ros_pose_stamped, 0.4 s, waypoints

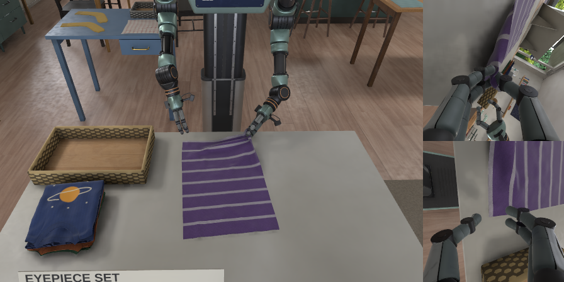R 172 -179 61, 40 27 -88, 91 2 42, 40, tips 0 -29 146, 12 28 147, -12 28 147. L 215 93 62, 67 -62 -40, 53 2 85, 0, tips 0 7 147, 12 -5 148, -12 -4 147. Base. Camera 1183 -87 872, -75 2 -66, 2 100 0
right_pose: {position: {x: 0.1720, y: -0.1786, z: 0.0605}, orientation: {x: 0.656, y: 0.712, z: 0.243, w: 0.059}}
right_gripper: {position: 0.0400}
right_thumb: {thumb_x: 0.0000, thumb_y: -0.0292, thumb_z: 0.1455}
right_index: {index_x: 0.0115, index_y: 0.0280, index_z: 0.1469}
right_middle: {middle_x: -0.0115, middle_y: 0.0279, middle_z: 0.1467}
left_pose: {position: {x: 0.2146, y: 0.0928, z: 0.0615}, orientation: {x: 0.690, y: 0.475, z: 0.117, w: 0.533}}
left_gripper: {position: 0.0000}
left_thumb: {thumb_x: 0.0000, thumb_y: 0.0074, thumb_z: 0.1468}
left_index: {index_x: 0.0115, index_y: -0.0053, index_z: 0.1481}
left_middle: {middle_x: -0.0115, middle_y: -0.0038, middle_z: 0.1470}
base: {forward: 0.0000, left: 0.0000, turn_left: 0.000}

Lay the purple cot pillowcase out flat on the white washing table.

right_pose: {position: {x: 0.1721, y: -0.1786, z: 0.0605}, orientation: {x: 0.656, y: 0.712, z: 0.243, w: 0.059}}
right_gripper: {position: 0.0405}
right_thumb: {thumb_x: 0.0000, thumb_y: -0.0302, thumb_z: 0.1457}
right_index: {index_x: 0.0115, index_y: 0.0289, index_z: 0.1466}
right_middle: {middle_x: -0.0115, middle_y: 0.0288, middle_z: 0.1472}
left_pose: {position: {x: 0.2031, y: 0.0981, z: 0.0658}, orientation: {x: 0.691, y: 0.475, z: 0.116, w: 0.532}}
left_gripper: {position: 0.0400}
left_thumb: {thumb_x: 0.0000, thumb_y: 0.0283, thumb_z: 0.1452}
left_index: {index_x: 0.0115, index_y: -0.0276, index_z: 0.1466}
left_middle: {middle_x: -0.0115, middle_y: -0.0284, middle_z: 0.1464}
base: {forward: 0.0001, left: 0.0005, turn_left: -0.001}
